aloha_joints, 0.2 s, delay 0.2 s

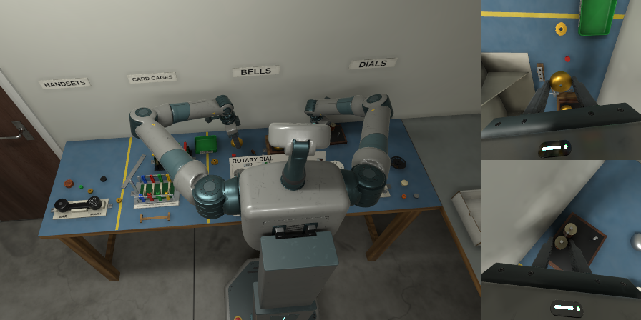R joints 82 29 -120 76 -119 69 -57, 730 -349 41, 24 -43 -87, -87 -50 0, 39. L joints 87 39 -102 109 -95 67 -11, 575 140 168, 3 -19 -98, 99 15 0, 57. Torso joints 909. Base. Camera -429 167 1421, 58 -2 -81, -7 -100 -2
[1.523, 0.685, -1.783, 1.899, -1.657, 1.165, -0.196, 0.44, 1.438, 0.512, -2.091, 1.333, -2.081, 1.209, -0.995, 0.31, 0.909, 0.000, 0.000, 0.000]

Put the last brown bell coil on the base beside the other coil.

[1.523, 0.686, -1.783, 1.901, -1.657, 1.165, -0.195, 0.37, 1.506, 0.544, -2.078, 1.406, -2.052, 1.265, -1.007, 0.31, 0.910, 0.000, 0.000, 0.000]
